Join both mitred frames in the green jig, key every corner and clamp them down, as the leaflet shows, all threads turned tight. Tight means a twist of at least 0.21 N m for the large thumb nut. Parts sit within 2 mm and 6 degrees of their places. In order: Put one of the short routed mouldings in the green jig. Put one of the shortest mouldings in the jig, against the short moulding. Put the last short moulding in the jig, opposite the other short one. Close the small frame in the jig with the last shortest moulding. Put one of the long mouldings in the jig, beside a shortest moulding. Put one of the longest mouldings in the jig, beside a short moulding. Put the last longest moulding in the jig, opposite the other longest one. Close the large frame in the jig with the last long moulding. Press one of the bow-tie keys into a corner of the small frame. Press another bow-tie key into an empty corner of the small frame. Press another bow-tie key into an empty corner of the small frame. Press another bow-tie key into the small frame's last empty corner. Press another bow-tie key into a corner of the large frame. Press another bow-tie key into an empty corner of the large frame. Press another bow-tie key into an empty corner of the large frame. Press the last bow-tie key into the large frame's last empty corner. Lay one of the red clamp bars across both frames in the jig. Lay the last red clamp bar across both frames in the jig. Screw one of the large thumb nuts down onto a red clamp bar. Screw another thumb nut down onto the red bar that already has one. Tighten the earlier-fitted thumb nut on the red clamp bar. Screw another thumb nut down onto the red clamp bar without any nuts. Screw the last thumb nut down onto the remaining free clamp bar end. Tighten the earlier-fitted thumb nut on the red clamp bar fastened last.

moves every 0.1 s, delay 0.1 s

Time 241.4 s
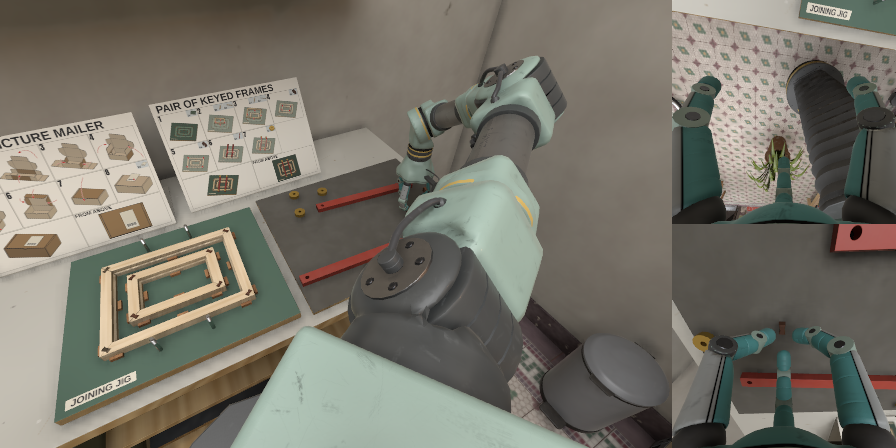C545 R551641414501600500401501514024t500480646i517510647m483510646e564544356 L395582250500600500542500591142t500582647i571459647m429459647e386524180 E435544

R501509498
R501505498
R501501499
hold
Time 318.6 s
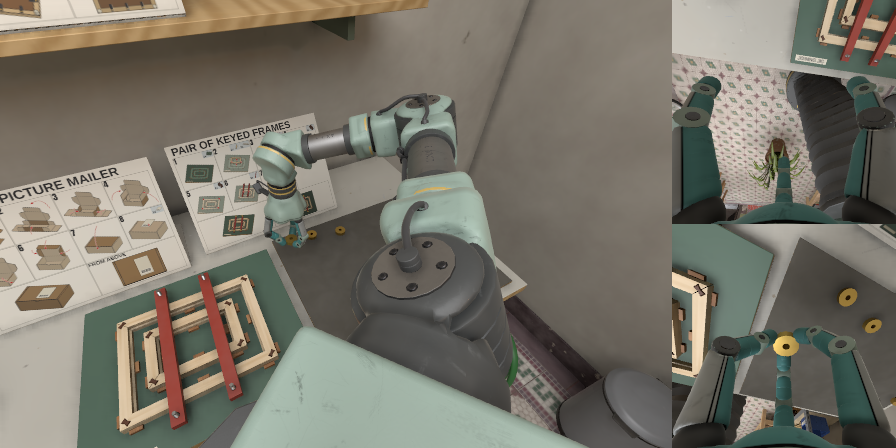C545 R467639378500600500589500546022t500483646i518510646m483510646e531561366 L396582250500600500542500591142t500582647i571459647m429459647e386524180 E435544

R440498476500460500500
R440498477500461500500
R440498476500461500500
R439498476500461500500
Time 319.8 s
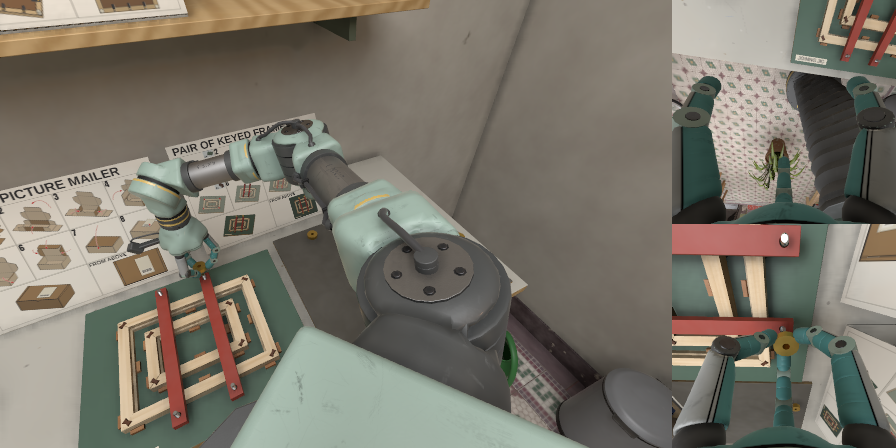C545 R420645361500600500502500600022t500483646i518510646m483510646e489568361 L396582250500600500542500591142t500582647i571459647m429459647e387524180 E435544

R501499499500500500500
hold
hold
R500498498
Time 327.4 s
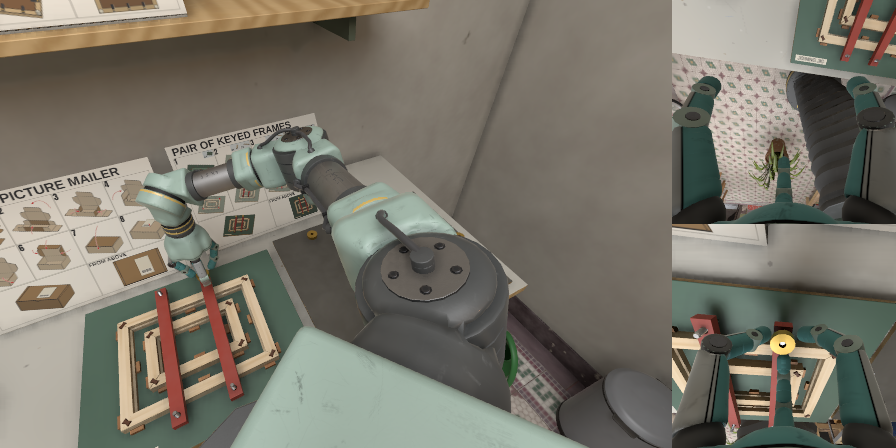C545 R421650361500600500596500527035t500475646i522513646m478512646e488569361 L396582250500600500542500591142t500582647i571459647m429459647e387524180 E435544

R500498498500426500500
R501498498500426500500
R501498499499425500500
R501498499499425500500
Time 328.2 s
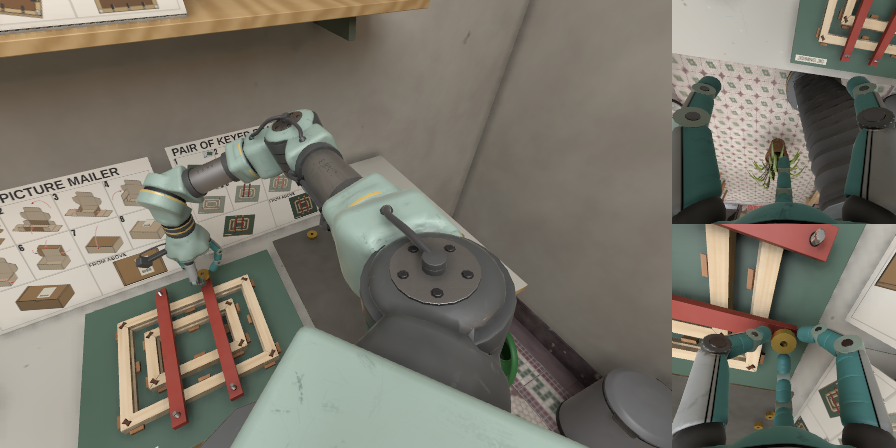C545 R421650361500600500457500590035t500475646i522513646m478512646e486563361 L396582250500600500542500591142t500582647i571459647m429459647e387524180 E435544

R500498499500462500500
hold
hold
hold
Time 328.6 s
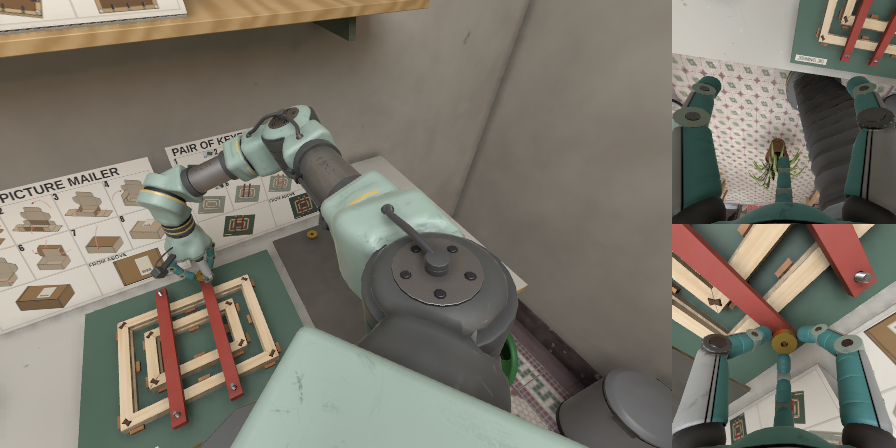C545 R421650361500600500429500571035t500475646i522513646m478512646e486562361 L396582250500600500542500591142t500582647i571459647m429459647e387524180 E435544

R501498498500500500500
Rt500503500i497498500m503499500
Rt500504500m504498500
R501498499500501500500i497498500
R501498499500502500500t500504500i497498500m504498500
R501499499500503500500t500504500i497498500m503498500
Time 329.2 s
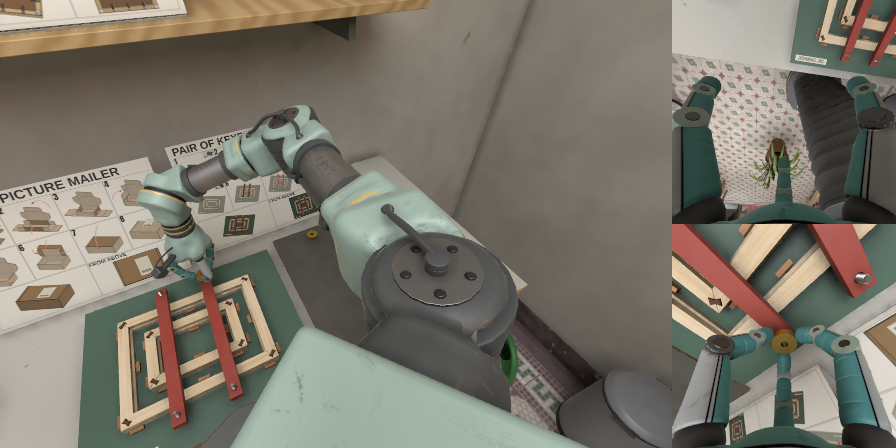C545 R421649361500600500430500571028t500478646i519511646m481511646e486562361 L396582250500600500542500591142t500582647i571459647m429459647e387524180 E435544

Rt500499500i496498500m504498500
R500499499501506500500t500502499i497498499m502499499
R500499499501525500500t500506497i492495496m507496496
R501499498500548500500t500511496i488493494m512493494
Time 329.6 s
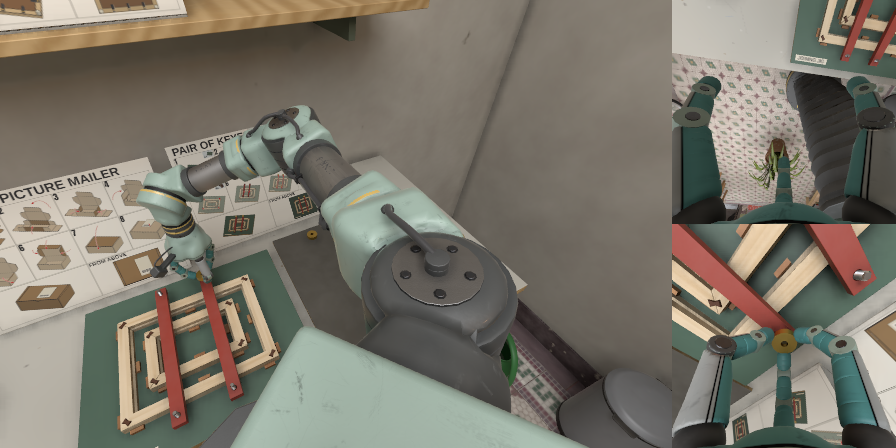C545 R420649361500600500434500575025t500479646i519510647m483510646e486562361 L396582250500600500542500591142t500582647i571459647m429459647e386524180 E435544

R501498498500565500500t500511495i487493493m512493493
R501498499500572500500m512493494
R500498499501574500500m511493494
R500498499501575500500t500510496
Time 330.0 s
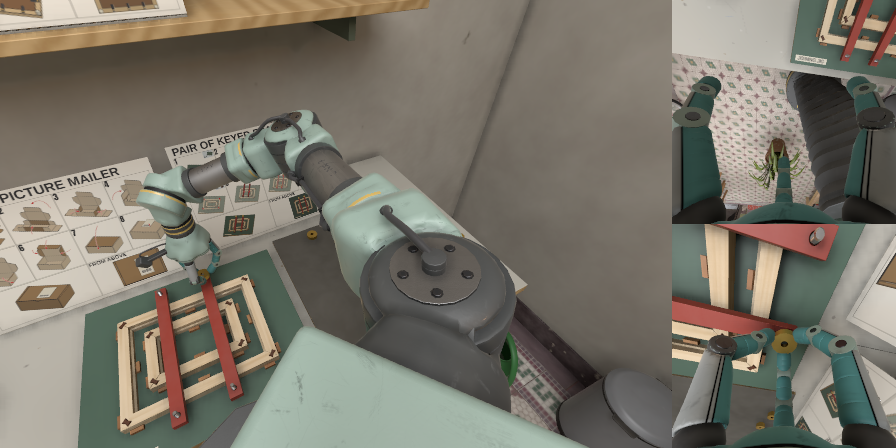C545 R421650361501600500500500600023t500480646i518510646m484509646e487565361 L396582250500600500542500591142t500582647i571459647m429459647e387524180 E435544

R500498499501575500500i487494494
R500498499501574500500
R500498499501574500500
R500498500501574500500
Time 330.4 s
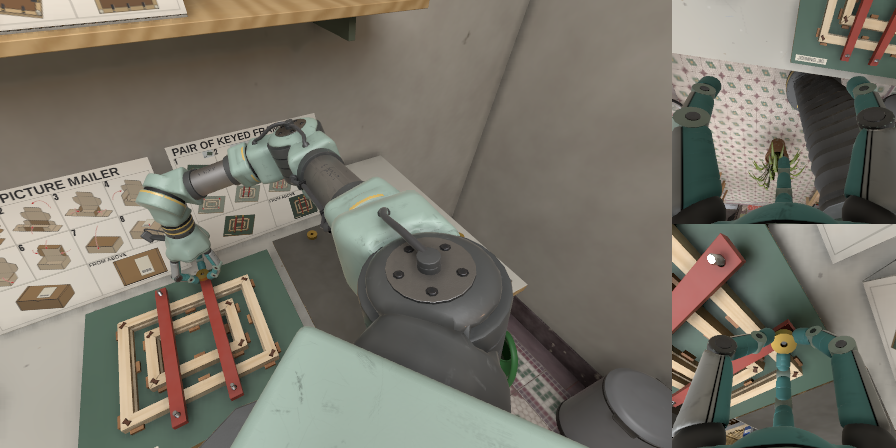C545 R421650361501600500577500564023t500480646i517510646m483509646e487568361 L396582250500600500542500591142t500582647i571459647m429459647e386524180 E435544

R501498500501574500500
R501498500501574501500
R501498500501574500500i489492494m513494494
R501498500501575500500
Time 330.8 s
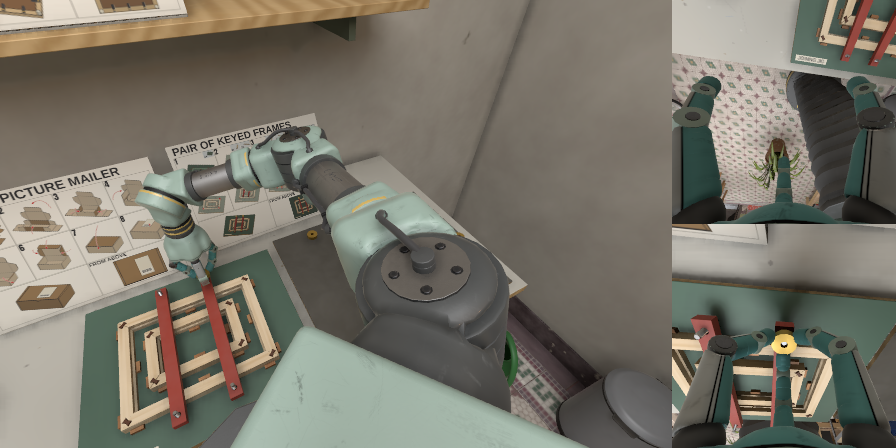C545 R421650361500600500598500483023t500480646i517511646m483509646e489571360 L396582250500600500542500591142t500582647i571459647m429459647e387524180 E435544

R501498500500575500500
R501498500501574500500
R502498500501574500500
R502498499501574500500
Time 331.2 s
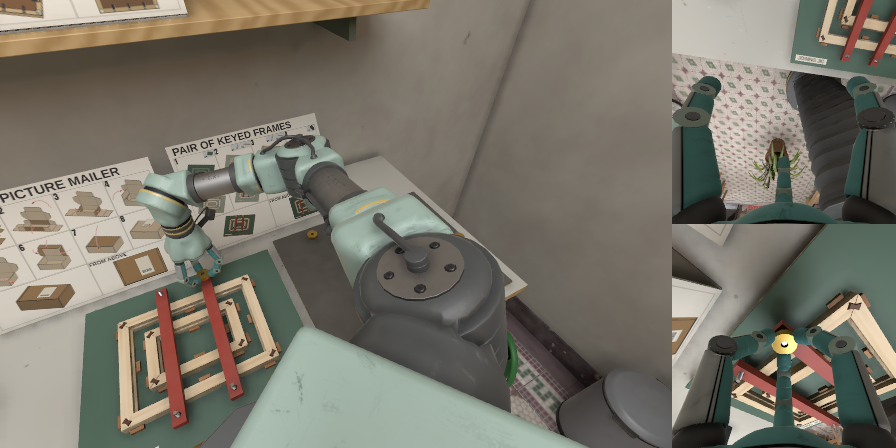C545 R420650361500600500550500413023t500481646i517510646m483510646e490575360 L396582250500600500542500591142t500582647i571459647m429459647e387524180 E435544

R502498499500575500500
R502498499500574500500
R502498499500574500500
R502498499500574500500e498516494
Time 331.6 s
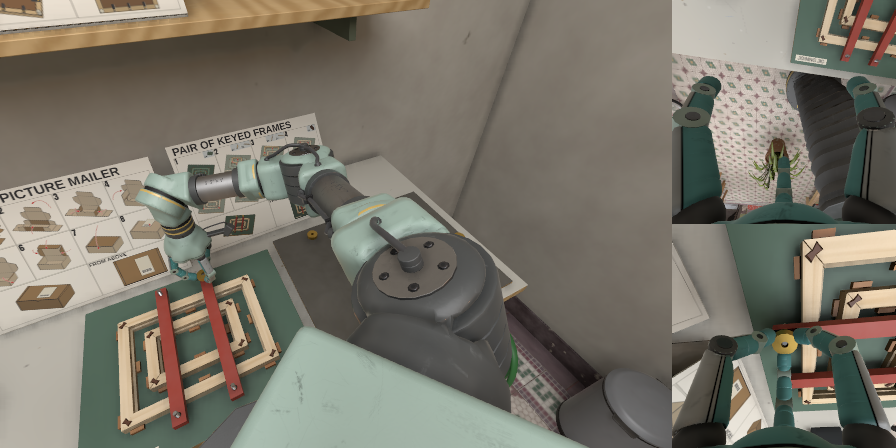C545 R420650361500600500466500406023t500481646i518510646m484510646e491579358 L396582250500600500542500591142t500582647i571459647m429459647e387524180 E435544

R502498498500574500500
R502498498500574500500
R501498498501574500500
R501498498501571500500
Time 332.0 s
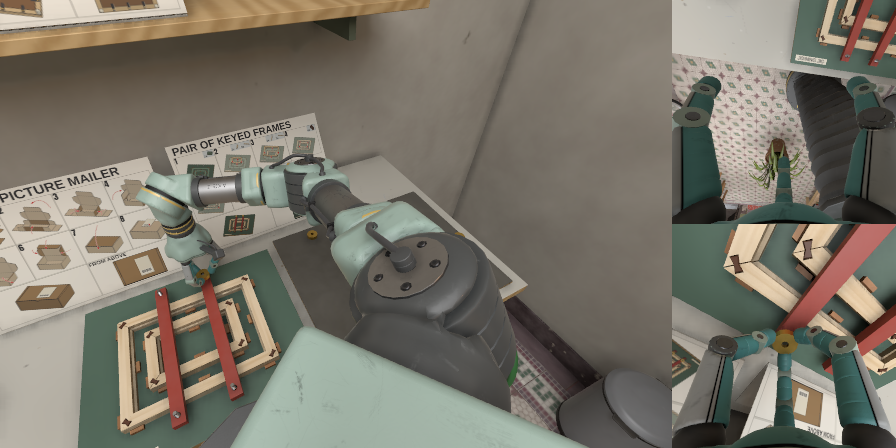C545 R421650361500600500406500466023t500481646i518510646m484510646e491584357 L396582250500600500542500591142t500582647i571459647m429459647e387524180 E435544

R501498498500550500500
R501498498500527500500
hold
Ri486493493m511492494
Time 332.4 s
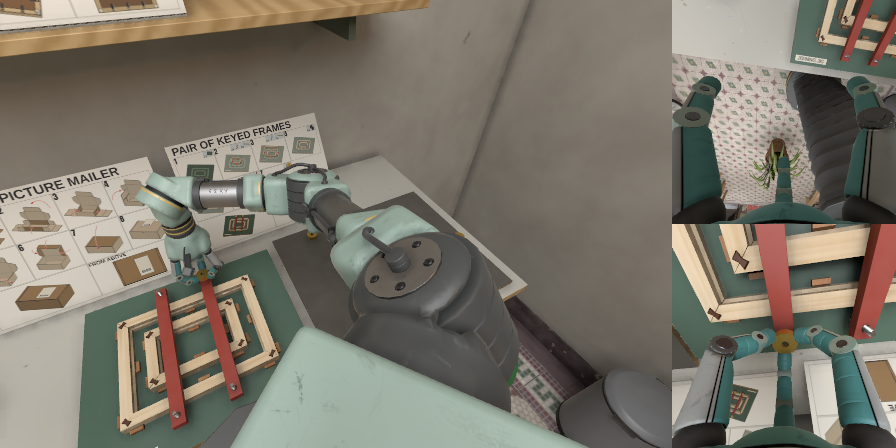C545 R421650361500600500402500520023t500481646i518510646m484510646e491586356 L396582250500600500542500591142t500582647i571459647m429459647e387524180 E435544

hold
hold
hold
hold
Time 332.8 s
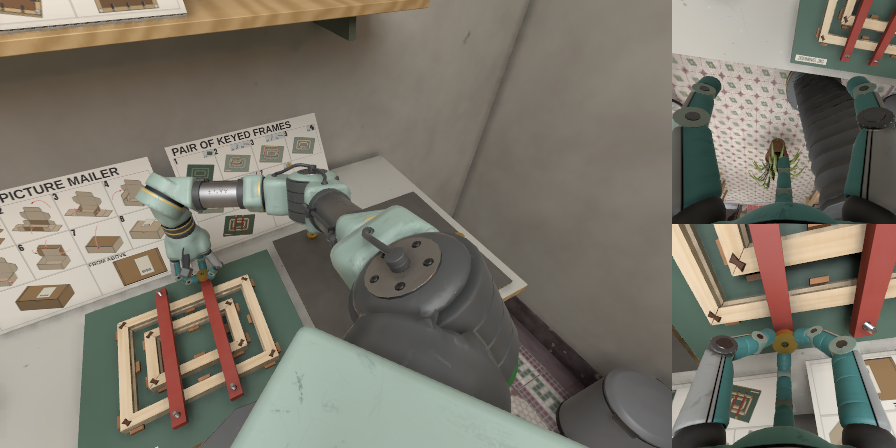C545 R421650361500600500402500520023t500481646i518511646m484509646e491586356 L396582250500600500542500591142t500582647i571459647m429459647e387524180 E435544

R501497498
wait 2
R501497498500499500500t500507497i490494495m509495496
R501497498500494500500t500502499i497498499m503498499
R501497498500473500500t500499500i501500500m499500500
R501498498500450500500t500498500i502501500m498501500
R501498498500433500500t500497500i503501500m498502500
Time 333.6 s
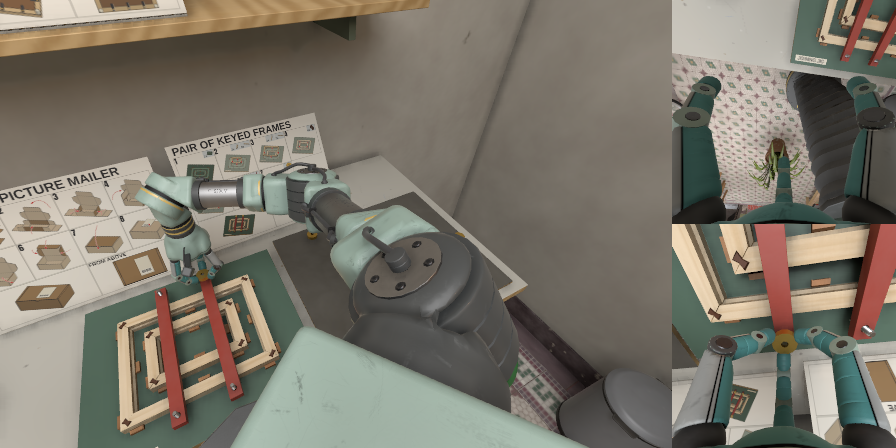C545 R421649361500600500400500504026t500480646i518512646m481509647e491585356 L396582250500600500542500591142t500582647i571459647m429459647e387524180 E435544

R501498498500427500500t500497500
R501498499500425500500m500501499
R500498499500425500500
R501499499500425500500
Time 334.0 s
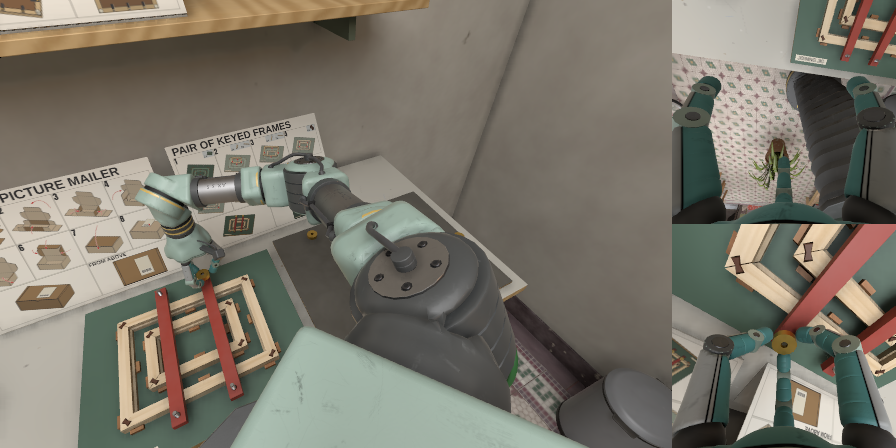C545 R421649361500600500431500427031t500476646i521512646m480511646e491580358 L396582250500600500542500591142t500582647i571459647m429459647e387524180 E435544

R501498499500425500500m499501500
R501498499500424500500t500499500
R500498499500424500500i501500500m498501501
R501498499500424500500
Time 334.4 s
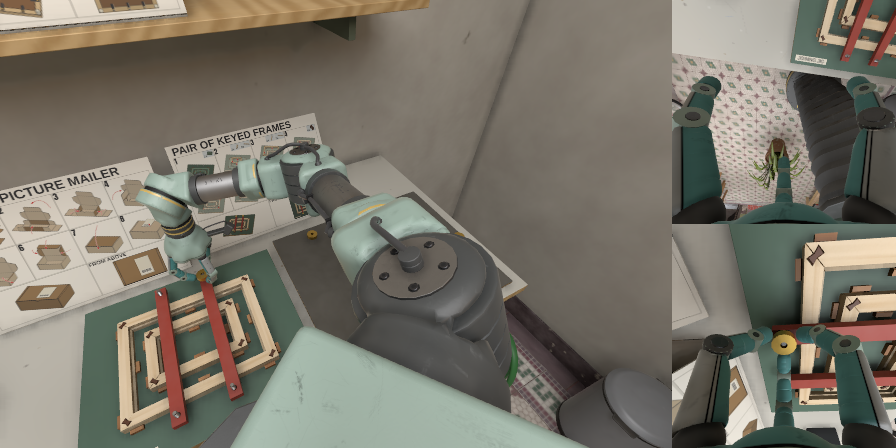C545 R421650361500600500513500401032t500476646i521513646m479512646e490575359 L396582250500600500542500591142t500582647i571459647m429459647e387524180 E435544

R501498499500425500500
R501498498500425500500t500499500
R501498498500424500500
R500498498500424500500
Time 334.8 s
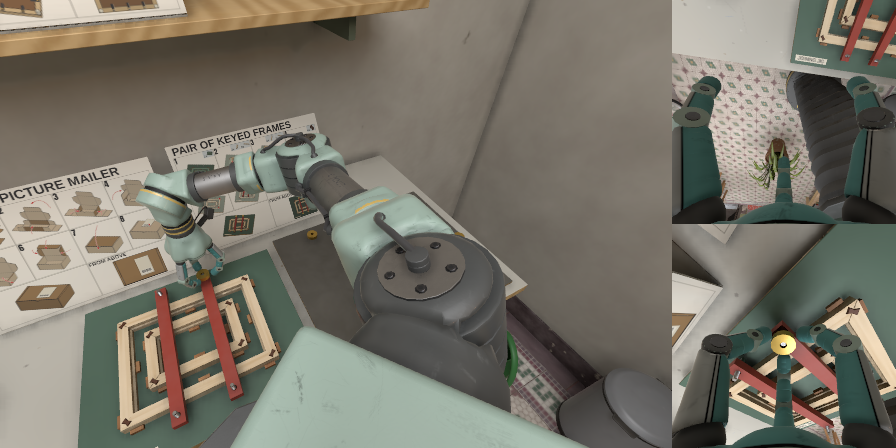C545 R421650361500600500585500447034t500475646i522513646m478512647e489571360 L396582250500600500542500591142t500582647i571459647m429459647e387524180 E435544

R501498499500424500500
R501498498500425500500
R501498499500425500500
R500498499500424500500
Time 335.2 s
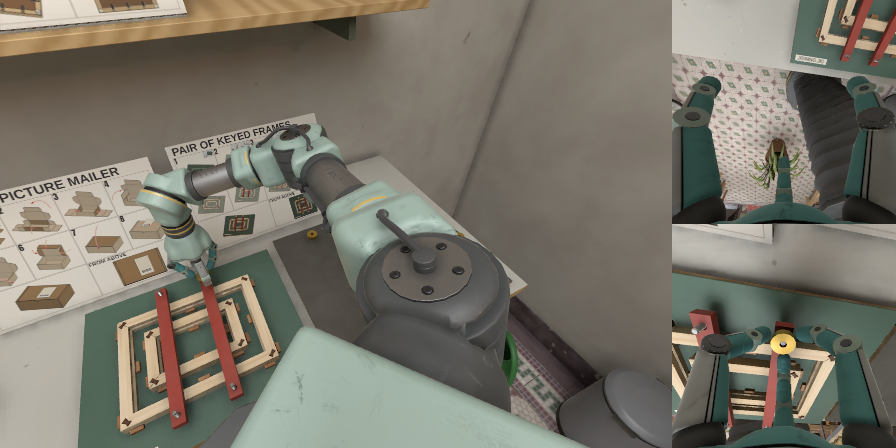C545 R421649361500600500594500533034t500475646i522513646m478512647e488568361 L396582250500600500542500591142t500582647i571459647m429459647e387524180 E435544

R500498498500424500500
R500498498500424500500
R501498498500425500500
R501499498500425499500
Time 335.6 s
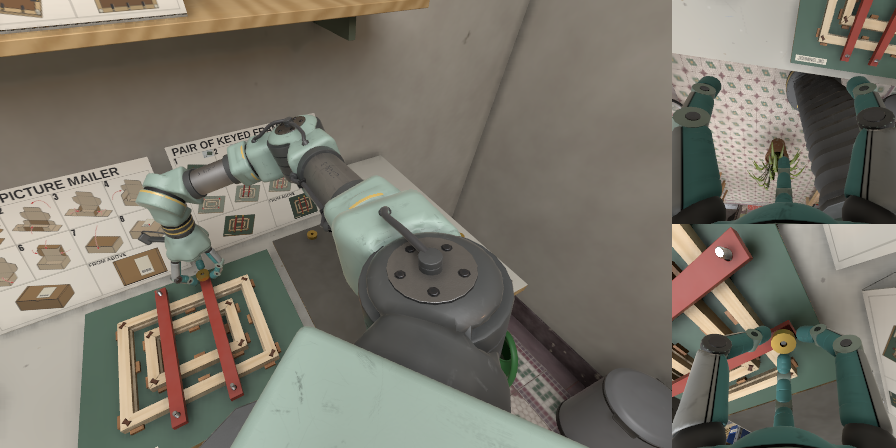C545 R420649361500600500534500594034t500475646i522513646m478512647e487564361 L396582250500600500542500591142t500582647i571459647m429459647e387524180 E435544

R501498499500424500500
R501498499500424500500
R501498499500428500500
R501498499500449500500
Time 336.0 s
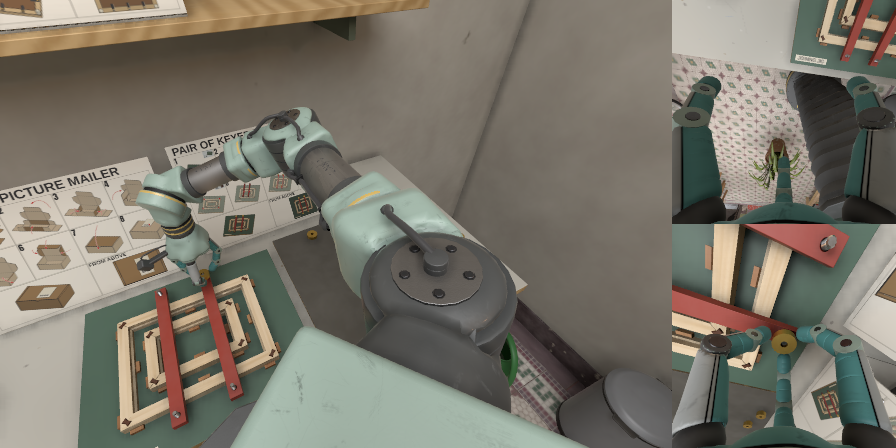C545 R421649361500600500448500586034t500475646i522513646m478512647e486562361 L396582250500600500542500591142t500582647i571459647m429459647e387524180 E435544

hold
R501498499500491500500
hold
hold
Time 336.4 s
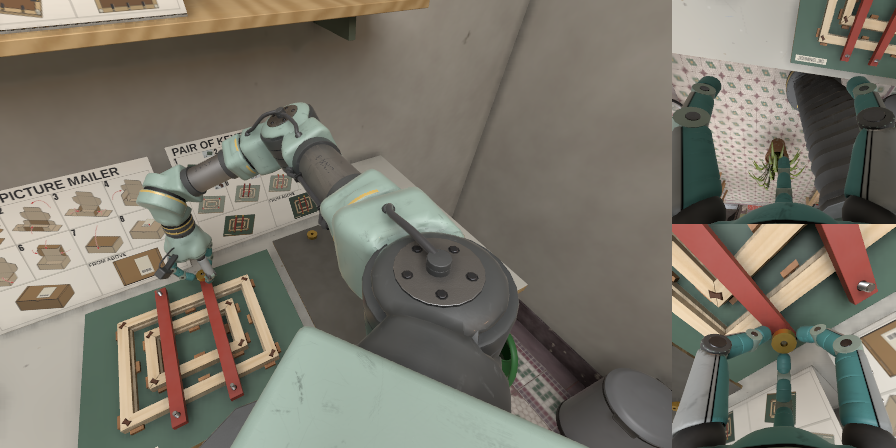C545 R421649361500600500423500563034t500475646i522513646m478512647e486561361 L396582250500600500542500591142t500582647i571459647m429459647e387524180 E435544

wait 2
R501498498500501500500t500503500i497498500m504498500
R501499498500502500500t500504500i496498500
Ri496498500m504498500
R501499498500502500500t500504501i496498500m505497500
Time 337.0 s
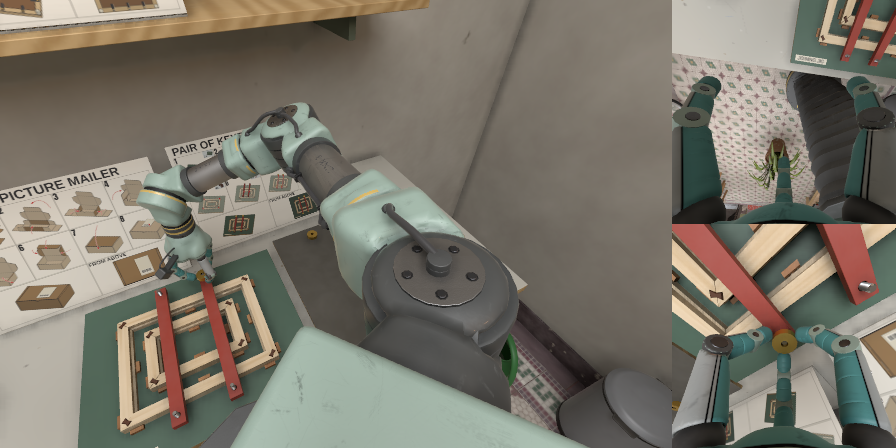C545 R421650361500600500423500564029t500478646i519511647m481511647e486561361 L396582250500600500542500591142t500582647i571459647m429459647e387524180 E435544

R501498498500502500500t500504501i501500500m501500500
R501498498500506500500t500504501i501500500
R501499498500526500500t500502499i495497498m505497498
R501499498500549500500t500505497i488493495m511493495
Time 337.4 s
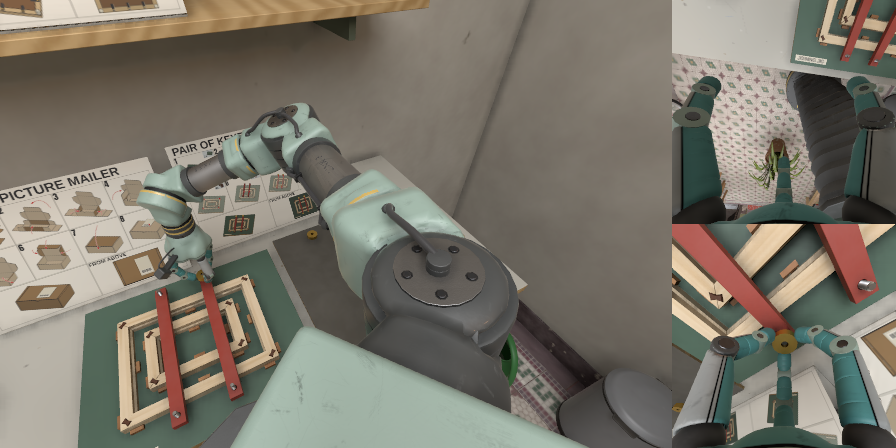C545 R421649361500600500426500568027t500481648i520511647m482512647e486561361 L396582250500600500542500591142t500582647i571459647m429459647e387524180 E435544

R501499499500567500500t500509494i483491492m516489492
R501498499500573500500t500510495
R501498498501575500500i484494493m514491493
R501498498501575500500m513492493
